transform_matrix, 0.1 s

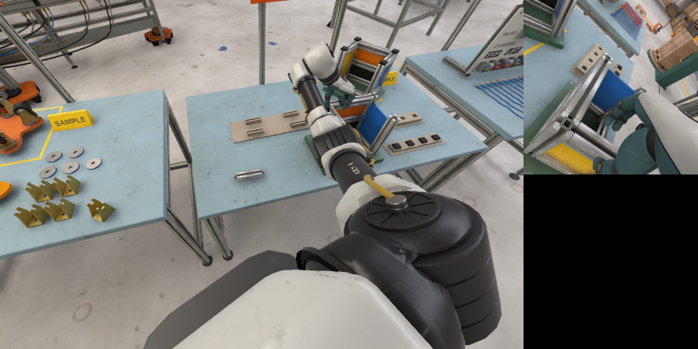R 437 -654 261, -8 -2 -100, -35 -94 4, 44, tips 15 17 125, 24 76 126, 7 77 125, -10 40 65, -22 39 59. Base. Head -35 55. Camera 51 -48 766, 47 -33 -82, -57 -82 0
matrix: 0.935 -0.345 -0.078 0.437 -0.347 -0.938 -0.015 -0.654 -0.067 0.041 -0.997 0.261; gripper: 0.044; thumb: 0.015 0.017 0.125; index: 0.024 0.076 0.126; middle: 0.007 0.077 0.125; ring: -0.010 0.040 0.065; little: -0.022 0.039 0.059
base: 0.000 0.000 0.000
head: -0.609 0.959

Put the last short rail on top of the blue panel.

matrix: 0.957 -0.283 -0.072 0.440 -0.284 -0.959 -0.013 -0.636 -0.065 0.032 -0.997 0.270; thumb: 0.015 0.017 0.124; middle: 0.007 0.077 0.126; ring: -0.010 0.040 0.066; little: -0.021 0.039 0.059
head: -0.608 0.959
